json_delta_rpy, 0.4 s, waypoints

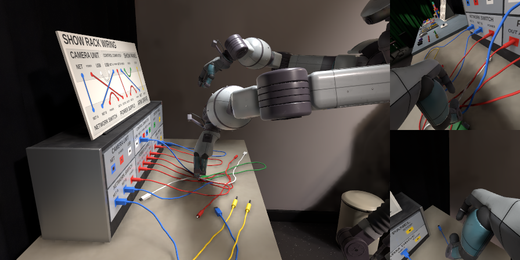R 778 -348 1133, 45 17 -88, 35 -94 0, 21, tips 24 29 134, 25 87 135, 9 54 93. L 768 33 847, 16 -1 -99, -4 -100 0, 7, tips 24 -39 133, 26 -78 136, 9 -55 92. Base. Camera 698 960 1275, 8 -96 -26, -100 -8 -1

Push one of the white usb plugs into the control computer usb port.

{"right": {"position": {"x": 0.1, "y": -0.3, "z": -0.3}, "thumb": {"thumb_x": 0.0, "thumb_y": -0.2, "thumb_z": 0.0}, "index": {"index_x": 0.1, "index_y": 0.6, "index_z": -0.1}, "middle": {"middle_x": 0.0, "middle_y": 0.0, "middle_z": 0.1}}, "left": {"position": {"x": 5.1, "y": -1.4, "z": -21.7}, "thumb": {"thumb_x": 0.1, "thumb_y": -0.2, "thumb_z": 0.0}, "index": {"index_x": 0.3, "index_y": -0.3, "index_z": 0.0}, "middle": {"middle_x": 0.0, "middle_y": 0.0, "middle_z": 0.1}}, "base": {"forward": 0.1, "left": 0.0, "turn_left": 0.0}}
